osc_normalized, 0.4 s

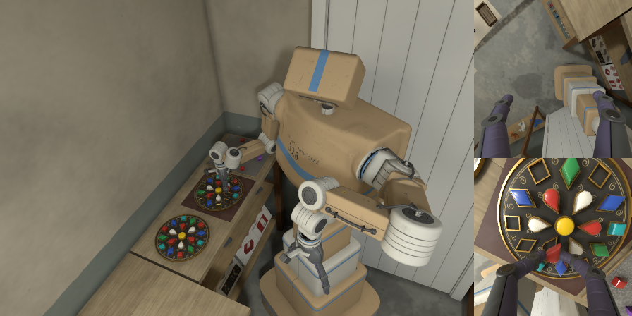R 228 -421 813, -1 0 -100, -48 -88 1, 18, tips 0 -18 146, 0 17 146. L 313 265 1110, 0 0 -100, 0 -100 0, 126, tips 0 75 146, 0 -74 147. Base. Camera 662 647 2001, -33 -68 -66, -84 52 -12

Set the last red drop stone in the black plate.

[0.011, 0.027, -0.014, -0.001, -0.013, 0.000, 0.95, 0.000, 0.000, 0.000, 0.000, 0.000, 0.000, 0.000, 0.000, 0.000, 0.000, 0.000, 0.000, -1.00, 0.000, 0.000, 0.000, 0.000, 0.000, 0.000, 0.000, 0.000, 0.000]
